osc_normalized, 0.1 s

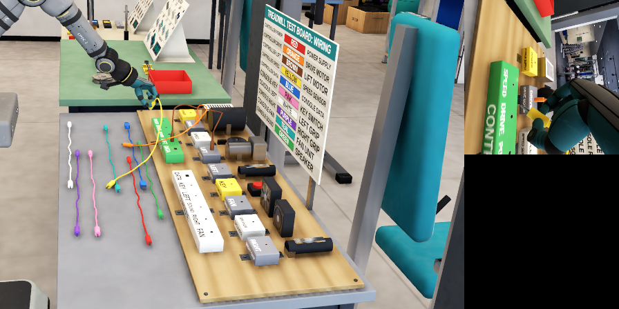R 600 105 913, 40 -35 -85, 76 65 9, 1, tips 15 30 90, 15 48 92, 5 37 53. Base. Camera 352 -1774 1542, 25 89 -38, 97 -24 7

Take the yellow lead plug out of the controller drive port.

[-0.116, 0.035, -0.017, 0.151, 0.081, -0.060, 1.00, 0.000, 0.000, 0.000, 0.000, 0.000, 0.000, 0.000, 0.000, 0.000, 0.000, 0.000, 0.000]
